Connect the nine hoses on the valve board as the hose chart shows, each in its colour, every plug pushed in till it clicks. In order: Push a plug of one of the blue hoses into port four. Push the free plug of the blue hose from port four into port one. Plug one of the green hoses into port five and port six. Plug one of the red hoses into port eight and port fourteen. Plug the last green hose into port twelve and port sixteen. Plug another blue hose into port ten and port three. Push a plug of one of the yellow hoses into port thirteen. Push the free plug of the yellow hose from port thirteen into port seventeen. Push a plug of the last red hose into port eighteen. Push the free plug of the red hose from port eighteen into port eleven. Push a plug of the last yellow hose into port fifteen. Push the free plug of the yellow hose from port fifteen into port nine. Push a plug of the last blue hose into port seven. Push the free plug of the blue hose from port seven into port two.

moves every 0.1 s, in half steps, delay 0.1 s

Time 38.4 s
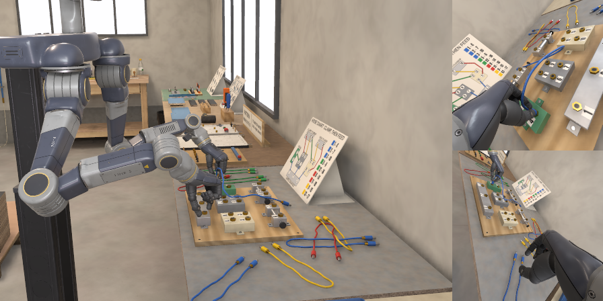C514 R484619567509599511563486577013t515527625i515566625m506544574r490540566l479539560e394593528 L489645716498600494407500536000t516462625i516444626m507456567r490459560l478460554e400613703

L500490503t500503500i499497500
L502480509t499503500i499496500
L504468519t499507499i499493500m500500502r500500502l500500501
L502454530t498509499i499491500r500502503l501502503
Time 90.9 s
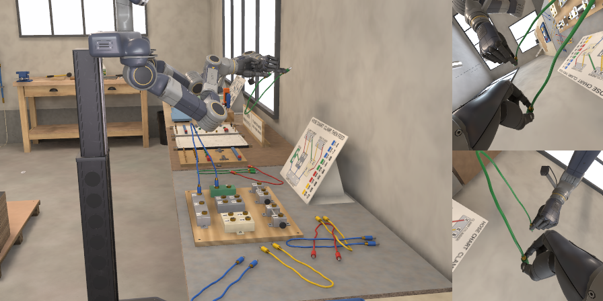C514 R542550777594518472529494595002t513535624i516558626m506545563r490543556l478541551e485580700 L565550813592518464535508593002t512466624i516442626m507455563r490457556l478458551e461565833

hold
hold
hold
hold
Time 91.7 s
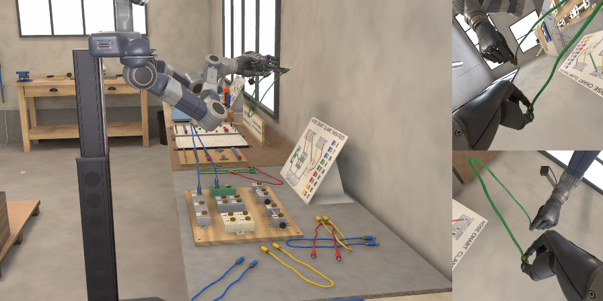C514 R541550777594517472529494595002t513534624i516558626m506545563r490543556l478541551e485580701 L565550813592517464535509593002t512466624i516442626m507455563r490457556l478458551e461565833

hold
hold
Rt502517494
hold
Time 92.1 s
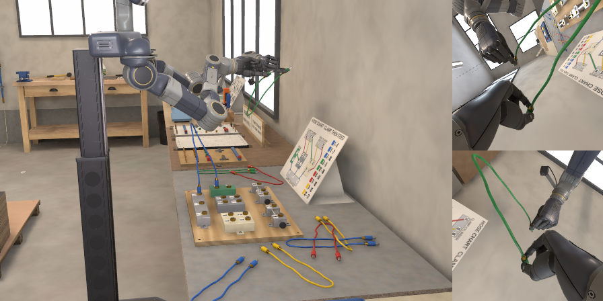C514 R541550777594517472529494595002t513534624i516558626m506545563r490543556l478541551e485580701 L565550813592517464535509593002t512466624i516442626m507455563r490457556l478458551e461565833

hold
hold
hold
hold
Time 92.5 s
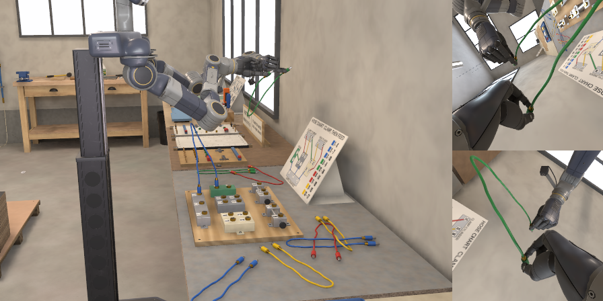C514 R541550777594517472529494595002t512535624i516558626m506545563r490543556l478541551e485580701 L565550813592517464535509593002t512466624i516442626m507455563r490457556l478458551e461565833

hold
R497488492502500506500 L496488491503498508500e499488506
R497478485505502516500 L490480483506494515500e495486514
R492476469510504530500 L481480467510488527500e487490517
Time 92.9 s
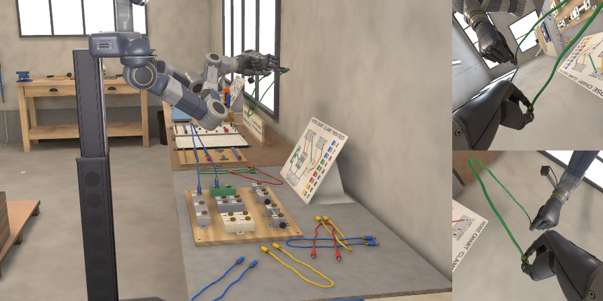C514 R541548776594521472530494595002t512535624i516558626m506545563r490543556l478541551e485579701 L565549812592521466533509594002t512466624i516442626m507455563r490457556l478458551e461564833

R488484454515506544500 L475490449512482541500e486488518
R485508436518506551500t504518494i504481493 L468512432513478548500e487488517
R486534423519508556500 L462538421512476551500e491492512
R487556415519508553500t504522492i504477491 L461558417509478550500t504480493i503519492e496496505
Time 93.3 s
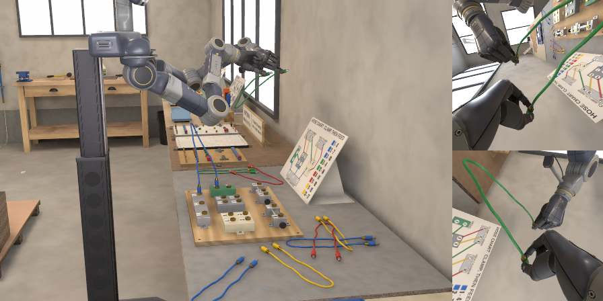C514 R539550766580554473536495593002t512535624i518558626m506545563r490543556l478541551e487576702 L559551801584551482517508598002t512466624i516442626m507455563r490457556l478458551e457562837

R486568416519508550500t505525490i502474488 L462568418505480548500t505476491i504523490e503500498
R487574418518508549500t506528488i503471486 L462572421502480543500t505473489i505526488e507504492
R486576421519508546500t508531486i507468484 L463576423501482542500t506470487i506529486e511506487
R488580422520508545500t508534483i507465481 L463578426498482541500t507467485i504532484e516510481
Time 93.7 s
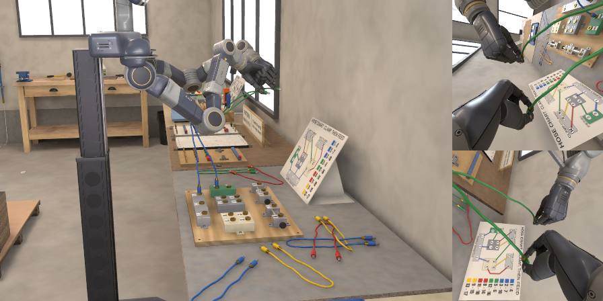C514 R535566748552583479543496590001t511535624i516558626m506545563r490543556l478541551e483584695 L550568785563578496499506600001t511465624i517442626m507455563r490457556l478458551e457562838

R489584424522508546500t508531486i506468484 L465580429498480541500t509465483i506535481e518512477
R489582431520508545500t508529487i506470485 L468582429496480542500e522512472
R491574440520506540500t507521492i504477490m500501499r500501499l500501499 L469582431493480545500t510468485i506531484e524514468
R494556458514504529500t506515495i502483493 L472582438492480543500t510475490i504524489
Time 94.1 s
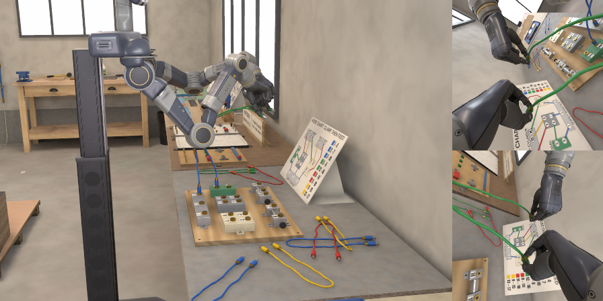C514 R531585733520598492549497587001t511536623i516558626m506545563r490543556l478541551e475595687 L542587769535594502482505598000t509464624i517443626m507455563r490457556l478458551e460565833

R495538474509504518500 L477576448491482539500t509483494i502517493m500500499
R496518488r499500500 L481558464494486529500
Rm500499501 L486538478496492518500t508482494i503517494
R496498501500500500500 L490518490498496507500
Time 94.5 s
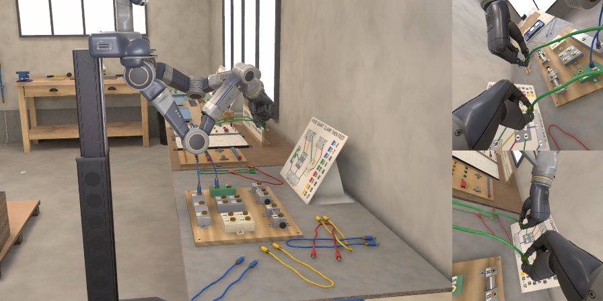C514 R531593728508600498551498586003t512534624i516558626m507546562r490543555l478542550e470599684 L537601760511599500470503595002t512466624i516442626m507455562r490457556l478458551e464569826

Lt505481494m500500501
Lt503482494i503518493
hold
hold
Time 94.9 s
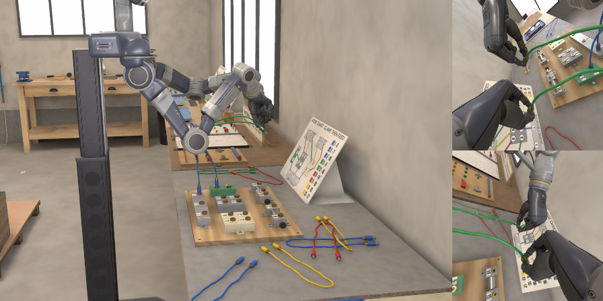C514 R530593728508600498551498586002t512534624i516558626m507545563r489543555l478542550e470599684 L536604758508600499468503595002t514465624i516442626m507455562r490457556l478458551e464571826

hold
R498500501 L500498500
L500496503
R498498501
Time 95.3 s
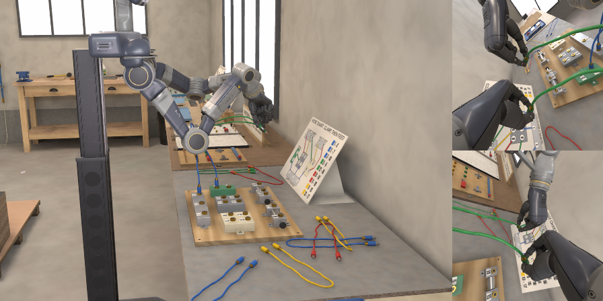C514 R531593728508600498551498586002t512534624i516558626m507545563r489543555l478542550e470599684 L536604759508600499468503595002t513466624i516442626m507455563r490457556l478458551e464571825

L497498500
hold
hold
hold
B495499500
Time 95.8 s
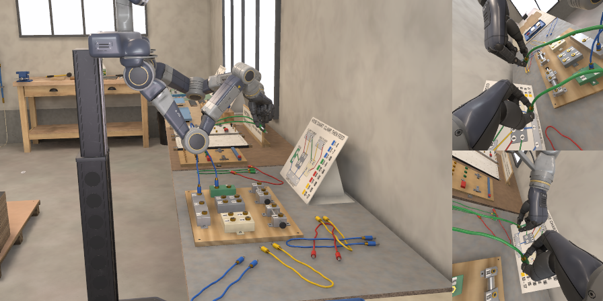C514 R531593729508600498551498586002t512534624i516558626m507545563r489543555l478542550e470599684 L536603759508600499468503595002t513466624i516442626m507455563r490457556l478458551e464571826

B482499499
B469498498
B464498498
B470499499
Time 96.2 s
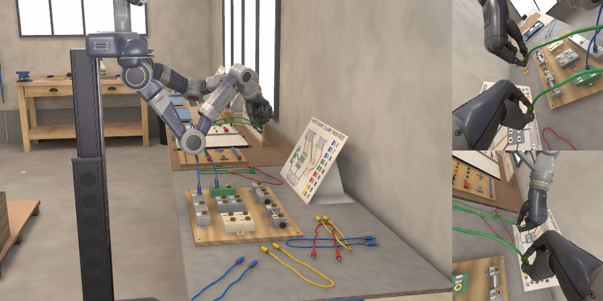C514 R525593727507600498551498586002t512534624i516558626m507545563r489543555l478542550e463599682 L531604757507600499469503595002t513466624i516442626m507455563r490457556l478458551e457571824

Lt502482494 B484500499
Rt505518494i503484494
hold
hold
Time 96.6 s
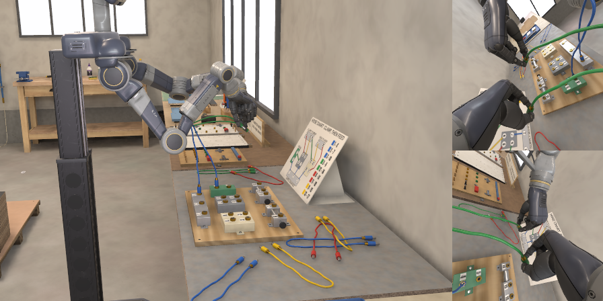C514 R513591724509600498552497586002t512534624i516558626m507545563r489543555l478542550e455599680 L519602754509600499469503595002t512466624i516442626m507455563r490457556l478458551e449571822

hold
hold
hold
hold
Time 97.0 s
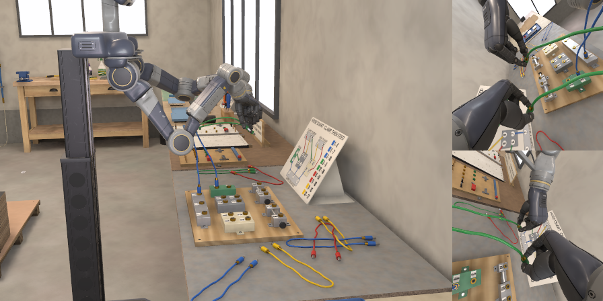C514 R517593725507600498552498586002t512534624i516558626m507545563r489543555l478542550e455599681 L523604755508600499469503595002t512466624i516442626m507455563r490457556l478458551e450571822

hold
hold
hold
hold
